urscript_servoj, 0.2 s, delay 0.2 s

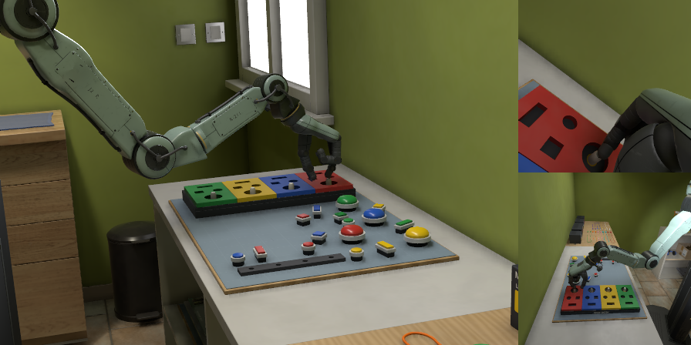R joints -35 30 85 -9 -78 14, 654 382 80, 2 1 -100, 94 33 2, 11, tips 20 34 149, 21 75 149, 8 52 89, -13 48 79. Torso joints 611. Base. Camera 678 -1611 572, -9 97 -24, 100 8 -5
servoj([-0.6074, 0.5299, 1.4815, -0.1657, -1.3648, 0.2506])
rq_move(232)
set_thumb([0.020, 0.034, 0.149])
set_index([0.021, 0.075, 0.149])
set_middle([0.008, 0.052, 0.089])
set_ring([-0.013, 0.048, 0.079])
set_torso([0.611])
set_base([0.000, 0.000, 0.0000])

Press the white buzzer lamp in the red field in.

servoj([-0.6041, 0.5299, 1.4388, -0.1646, -1.3460, 0.2518])
rq_move(226)
set_thumb([0.020, 0.033, 0.149])
set_index([0.020, 0.082, 0.151])
set_middle([0.008, 0.052, 0.090])
set_torso([0.610])
set_base([0.000, 0.000, 0.0001])
